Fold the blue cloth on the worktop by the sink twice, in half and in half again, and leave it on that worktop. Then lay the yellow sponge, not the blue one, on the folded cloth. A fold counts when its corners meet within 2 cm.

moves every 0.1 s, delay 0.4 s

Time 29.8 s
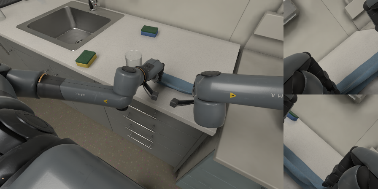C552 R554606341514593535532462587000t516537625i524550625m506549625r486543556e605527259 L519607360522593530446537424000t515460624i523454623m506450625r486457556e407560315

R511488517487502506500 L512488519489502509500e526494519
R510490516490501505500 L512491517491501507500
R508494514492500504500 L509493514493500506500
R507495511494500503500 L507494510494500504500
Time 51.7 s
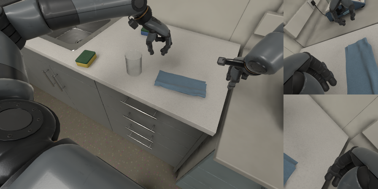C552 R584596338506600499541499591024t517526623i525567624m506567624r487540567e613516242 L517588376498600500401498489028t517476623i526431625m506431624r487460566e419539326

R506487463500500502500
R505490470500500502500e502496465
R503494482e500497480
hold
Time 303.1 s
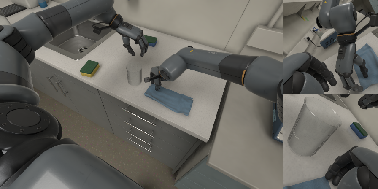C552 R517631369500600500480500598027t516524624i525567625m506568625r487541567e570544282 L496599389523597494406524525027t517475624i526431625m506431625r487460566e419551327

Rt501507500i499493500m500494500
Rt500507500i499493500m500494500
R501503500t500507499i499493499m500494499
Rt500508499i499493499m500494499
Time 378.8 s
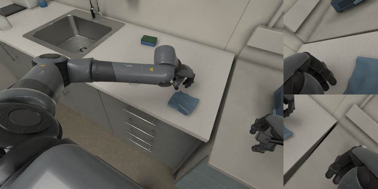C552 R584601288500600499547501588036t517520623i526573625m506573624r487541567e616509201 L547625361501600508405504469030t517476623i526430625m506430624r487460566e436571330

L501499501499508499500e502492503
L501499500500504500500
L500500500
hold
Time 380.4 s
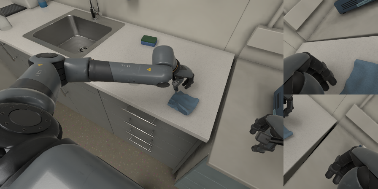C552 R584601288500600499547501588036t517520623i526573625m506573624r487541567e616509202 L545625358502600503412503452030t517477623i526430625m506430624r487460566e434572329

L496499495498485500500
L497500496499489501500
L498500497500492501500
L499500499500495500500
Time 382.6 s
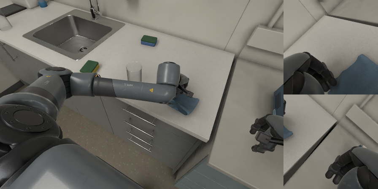C552 R584601288500600499547501588036t517520623i526573625m506573624r487541567e616509201 L542630354500600501438501422027t517475623i525431625m506431624r487460566e436581325

Lt500497500i500504500m500504500
Lt500497500i499505500m500504500
Lt500497500i499505500m500504500
Lt500497500i500505500m500505500
Lt500496500i499506499m500504500
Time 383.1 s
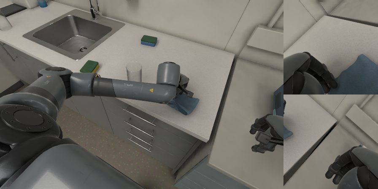C552 R584601288500600499547501588036t517520623i526573625m506573624r487541567e616509201 L542630354500600501438501422017t517471623i525438625m506436624r487460566e436581325

Li499506500m500505500
Lt500496500i500505500m500505500
Lt500496500i500505500m500505500
Lt500496500i500505499m500505500
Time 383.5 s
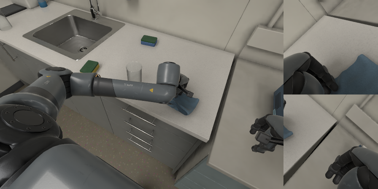C552 R584601288500600499547501588036t517520623i526573625m506573624r487541567e616509202 L542630354500600501438501422007t517467623i524444625m506442624r487460566e436581325

Lt500496500m500505500
Lt500496500m500505500
Lt500495500m500504500
Lt500494500
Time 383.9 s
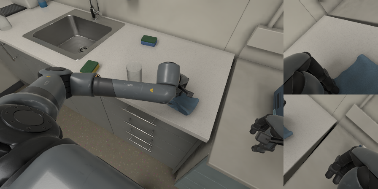C552 R584601288500600499547501588036t517520623i526573625m506573624r487541567e616509201 L542630354500600501438501422000t517463623i524450625m506447625r487460566e436581325

Lt500493499
Lt501491498i500504499m500503499
Lt502482493i499510496m500508495r500500498
Lt504473488i499515493m500513492r500500497
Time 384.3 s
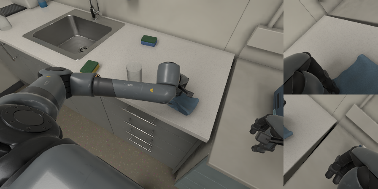C552 R584601288500600499547501588036t517520623i526573625m506573624r487541567e616509201 L542630354500600501438501422000t516461625i524450625m506452625r487460566e436581325

Lt504471486i499517492m500514491
Lm500513492r500500497
Lr500500497
hold
Lr500500497
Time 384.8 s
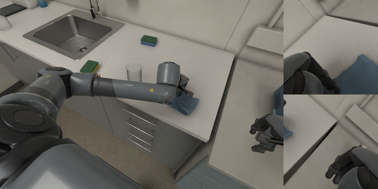C552 R584601288500600499547501588036t517520623i526573625m506573624r487541567e616509201 L542630354500600501438501422000t516457624i524450625m506453624r487460564e436581325

hold
Lr500499497
hold
hold
Lr500499499
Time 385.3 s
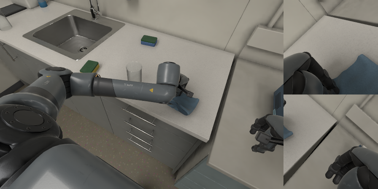C552 R584601288500600499547501588036t517520623i526573625m506573624r487541567e616509201 L542630354500600501438501422000t516457623i524450625m506453624r487460560e436581325

hold
Lr500499499
hold
hold
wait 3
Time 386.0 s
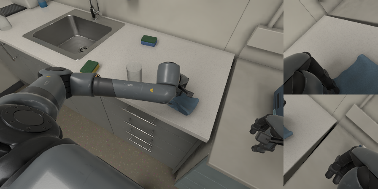C552 R584601288500600499547501588036t517520623i526573625m506573624r487541567e616509201 L542630354500600501438501422000t516457623i524450625m506453624r486457556e436581325

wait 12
L500498500
L500496500
L499495500
L499494500
L500492500
L500491500
Lt501500500i500499500m500496500r500501502
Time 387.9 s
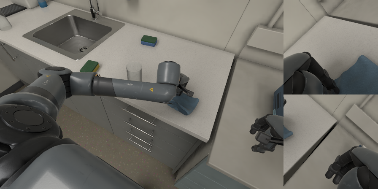C552 R584601288500600499547501588036t517520623i526573625m506573624r487541567e616509201 L542629354500600501438501422000t516457623i524450625m506453624r486457556e436580326

L500498500t500501500i500498500m500495501r500502505
Lt500501500r500502507
Lt500499499m500499500r500501506
Lt500498499i500502500
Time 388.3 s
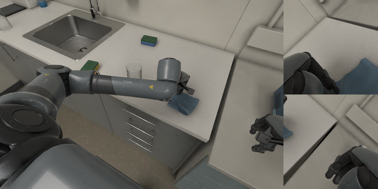C552 R584601288500600499547501588036t517520623i526573625m506573624r487541567e616509202 L542626354500600501438501422000t516458624i524449625m506452624r486458557e436579326

L501499501500504500500t500501500i500499500m500497500r500500502
L502498503500508499500t500511501i501490501m500489501r500500502
L502496504500512499500t500519500i502481500m500478502r500500502
L502495505501516499500t500519500m500485500
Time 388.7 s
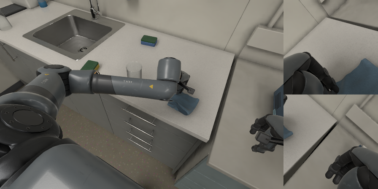C552 R584601288500600499547501588036t517520623i526573625m506573624r487541567e616509201 L542626354500600501438501422000t516459623i524447625m506449625r487460564e436579326

L503495506501518499500t500512500i501488499m500489499
L503495506501518499500i500496499
L503495507501518498500
L504497505500518498500
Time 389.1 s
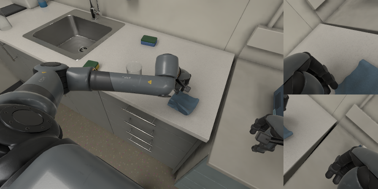C552 R584601288500600499547501588036t517520623i526573625m506573624r487541567e616509201 L543624356501600501425502434027t516474624i525431626m506431626r487460566e434576327

L504497505501518498500e501485506
L504498505501518498500
L503499505501517498500
L503500503501517497500
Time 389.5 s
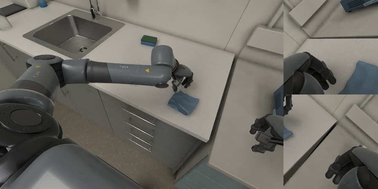C552 R584601288500600499547501588036t517520623i526573625m506573624r487541567e616509202 L545623358504600501410504458036t516480624i526428625m506427625r487460566e433571329

L504500503502518497500
L504501504502518497500
L504501503501518497500
L504501503501518497500
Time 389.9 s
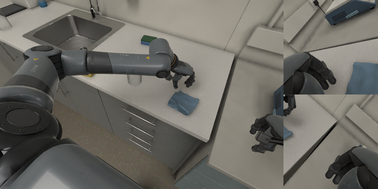C552 R584601288500600499547501588036t517520623i526573625m506573624r487541567e616509201 L547622360508600501402509483036t516480624i526428625m506427625r487460566e434566331

L504501503502517497500
L504501503502515497500
L503501502501512497500
L502501501500510498500
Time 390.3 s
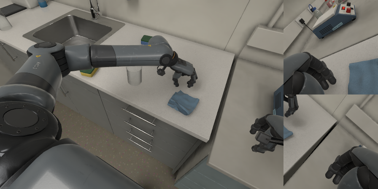C552 R584601288500600499547501588036t517520623i526573625m506573624r487541567e616509201 L549623362514599501402514511036t516480624i526428625m506427625r487460566e438565332

L501501501500506499500
hold
hold
L499501498501496501500t501495500i500501500m500502500
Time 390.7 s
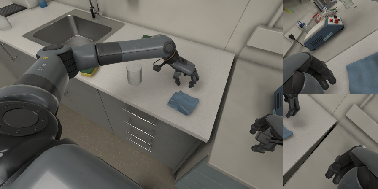C552 R584601288500600499547501588036t517520623i526573625m506573624r487541567e616509201 L551623363518598499406518530036t516480624i526428625m506427625r487460566e442568333

L497502497502491503500t501490500i499507500m500507500
L495504497502487505500t500485500i499512500m500513500
L494504497502484505500i499513500m500513500e489489500
L494504496502483505500t500493498i500504499m500504499
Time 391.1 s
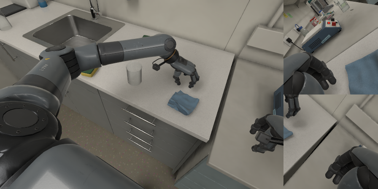C552 R584601288500600499547501588036t517520623i526573625m506573624r487541567e616509201 L551623363518598500406517530035t516479624i526428625m506427625r487460566e442567333

L495504495502483505500t500498499i500502499m500502499
L495505495502484505500i500502500m500502500
L495504497502486504500
L497503498502489503500
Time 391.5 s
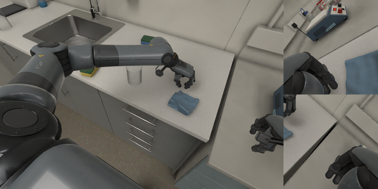C552 R584601288500600499547501588036t517520623i526573625m506573624r487541567e616509202 L548625362509599506401509508008t517465624i525440625m506440625r487460566e437564333

L498502498502492502500
L498501499501496501500
hold
L500500500
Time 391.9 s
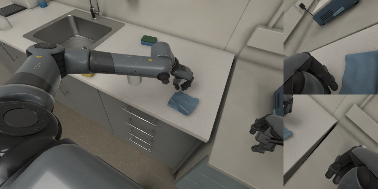C552 R584601288500600499547501588036t517520623i526573625m506573624r487541567e616509202 L546627360501599510401502487006t517465623i524442625m506442625r487460566e435566332

hold
hold
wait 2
L499503501500499500500
L499506501
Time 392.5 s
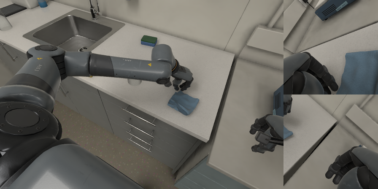C552 R584601288500600499547501588036t517520623i526573625m506573624r487541567e616509202 L545627360500599511401502484006t517465623i524442625m506442625r487460566e435566331

L499507501499500500500
L500507500
L500506500
L500504500
L500502500
hold
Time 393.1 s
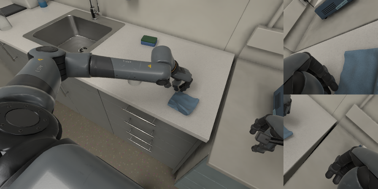C552 R584601288500600499547501588036t517520623i526573625m506573624r487541567e616509202 L545630361500599510401501483006t517464623i524442625m506442625r487460566e435568331

hold
hold
L500501500
L500503500
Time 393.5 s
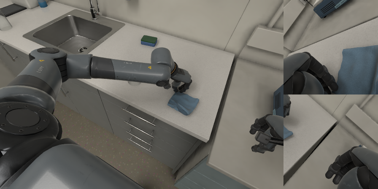C552 R584601288500600499547501588036t517520623i526573625m506573624r487541567e616509202 L545631361500599510401501483006t517464623i524442625m506442625r487460566e435568331

L500504500
L500504500
L499505500
hold
L499505501i500498501
hold
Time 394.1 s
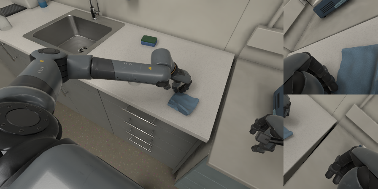C552 R584601288500600499547501588036t517520623i526573625m506573624r487541567e617509202 L545632361500599510401502483005t517464623i524443624m506442625r487460566e436569331

Li500497501
hold
Li500496501
hold
Li500495501
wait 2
L498505500501500499500t500500501i500495502
L498506500502500498500
L498506500
Li500496501
